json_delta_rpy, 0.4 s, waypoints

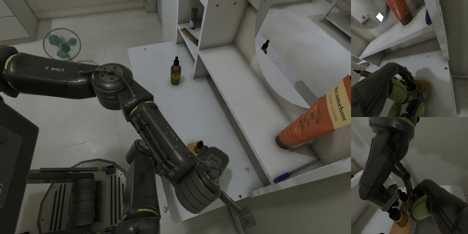R 571 -65 39, 87 14 -48, 15 -99 -1, 7, tips 15 32 123, 15 64 125, 7 45 63, -10 43 56, -22 42 51. L 576 -63 72, 0 0 -100, -74 -67 0, 27, tips 14 -26 125, 24 -67 125, 6 -68 125, -10 -40 66, -22 -39 59. Base. Camera 428 -161 594, 13 50 -86, 98 -19 4

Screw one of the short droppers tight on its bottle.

{"right": {"position": {"x": -0.1, "y": -0.2, "z": -2.7}, "rotation": {"roll": 0.0, "pitch": 0.3, "yaw": 0.0}, "grip": 0.00, "thumb": {"thumb_x": 3.9, "thumb_y": 40.0, "thumb_z": -22.0}, "index": {"index_x": 10.2, "index_y": -45.1, "index_z": -27.5}, "middle": {"middle_x": 0.0, "middle_y": -0.5, "middle_z": 0.4}, "ring": {"ring_x": -0.2, "ring_y": -0.2, "ring_z": -0.1}, "little": {"little_x": 0.3, "little_y": 0.0, "little_z": -0.1}}, "left": {"position": {"x": 0.1, "y": 0.0, "z": -0.2}, "grip": 0.27, "thumb": {"thumb_x": 0.2, "thumb_y": -0.3, "thumb_z": 0.0}, "index": {"index_x": 0.0, "index_y": 0.1, "index_z": 0.0}, "middle": {"middle_x": 0.0, "middle_y": -0.7, "middle_z": 0.0}, "ring": {"ring_x": 0.0, "ring_y": 0.4, "ring_z": -0.3}, "little": {"little_x": 0.0, "little_y": -0.2, "little_z": -0.4}}}
